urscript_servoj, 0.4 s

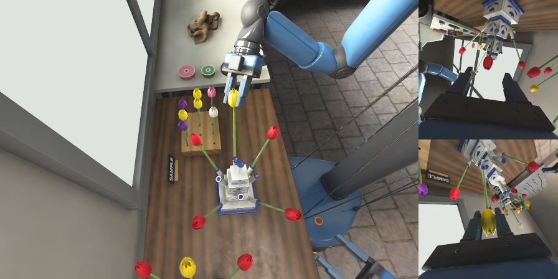R joints 23 4 122 48 -102 -32, 503 -222 1153, 48 58 -66, -57 78 26, 30. L joints 38 -3 80 77 -104 -105, 407 204 994, 35 -92 -15, 93 36 -4, 67. Torso joints 840. Base. Camera 665 121 1618, -11 -48 -87, -94 33 -7
servoj([0.4064, 0.0726, 2.1232, 0.8304, -1.7832, -0.5621]) # right
rq_move(173) # right
servoj([0.6648, -0.0594, 1.3882, 1.3459, -1.8226, -1.8261]) # left
rq_move(72) # left
set_torso([0.840])
set_base([0.000, 0.000, 0.0000])

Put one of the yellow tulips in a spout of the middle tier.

servoj([0.4023, 0.0669, 2.1185, 0.8268, -1.7744, -0.5690]) # right
rq_move(177) # right
set_base([0.000, 0.000, 0.0001])
